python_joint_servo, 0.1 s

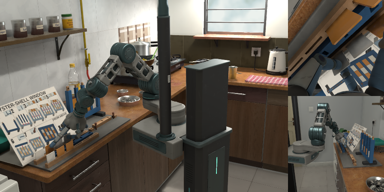R joints 7 -100 37 101 33 28 54, 369 422 876, 47 17 -87, 82 29 50, 0, tips 0 5 148, 126 0 136, 0 20 157, -127 0 135. Torso joints 587. Base. Camera -1015 1099 1548, 73 -62 -30, -66 -75 -4
arm.servo_j([0.120, -1.740, 0.653, 1.766, 0.571, 0.483, 0.944])
arm.gripper.move(0.000)
arm.move_thumb(0.000, 0.005, 0.148)
arm.move_index(0.126, 0.000, 0.136)
arm.move_middle(0.000, 0.020, 0.157)
arm.move_ring(-0.127, 0.000, 0.135)
torso.move(0.587)
base.move(0.000, 0.000, 0.000)

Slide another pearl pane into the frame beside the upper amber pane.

arm.servo_j([0.112, -1.735, 0.598, 1.764, 0.589, 0.531, 0.911])
arm.move_thumb(0.000, 0.007, 0.146)
arm.move_middle(0.000, 0.012, 0.153)
